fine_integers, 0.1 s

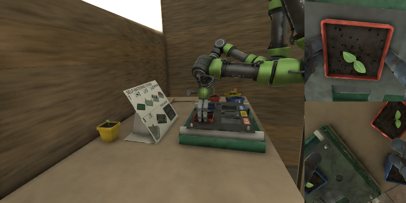R 416 -221 202, 16 -4 -99, -29 -96 0, 97, tips 0 -58 146, 12 57 147, -12 57 146. L 305 160 97, 3 2 -100, 25 -97 -1, 80, tips 0 48 146, 12 -49 147, -12 -48 147. Base. Camera 18 884 356, 61 -76 -22, -79 -61 -9
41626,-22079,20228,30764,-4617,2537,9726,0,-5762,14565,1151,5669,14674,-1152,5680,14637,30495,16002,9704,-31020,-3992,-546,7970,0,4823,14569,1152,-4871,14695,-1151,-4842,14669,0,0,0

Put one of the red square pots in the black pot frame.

41660,-22053,20219,30769,-4619,2523,9794,0,-5789,14561,1152,5750,14666,-1152,5769,14631,30564,15991,9770,-31020,-4001,-536,7847,0,4927,14569,1152,-4976,14695,-1152,-4944,14668,6,-5,-2
